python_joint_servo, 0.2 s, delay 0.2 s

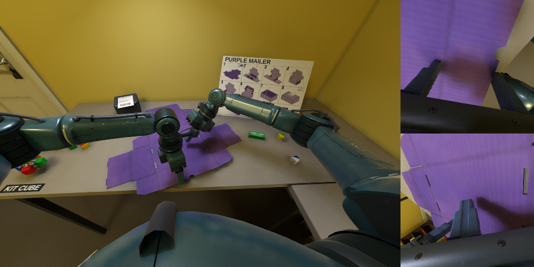R joints 70 32 -74 79 107 -71 27, 509 -53 39, -12 62 -77, 17 -76 -63, 0. L joints 86 17 -97 101 91 -82 5, 376 5 19, -10 -2 -99, -98 -19 10, 81. Torso joints 293. Base. Head -13 43. Camera 107 -18 445, 71 -16 -69, -22 -98 0
right.servo_j([1.216, 0.563, -1.294, 1.380, 1.860, -1.232, 0.463])
right.gripper.move(0.000)
left.servo_j([1.505, 0.303, -1.697, 1.771, 1.584, -1.435, 0.082])
left.gripper.move(0.081)
torso.move(0.293)
base.move(0.000, 0.000, 0.000)
head.move(-0.220, 0.759)

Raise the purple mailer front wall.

right.servo_j([1.199, 0.550, -1.297, 1.352, 1.856, -1.224, 0.440])
left.servo_j([1.420, 0.275, -1.626, 1.465, 1.884, -1.557, -0.209])
left.gripper.move(0.077)
torso.move(0.291)
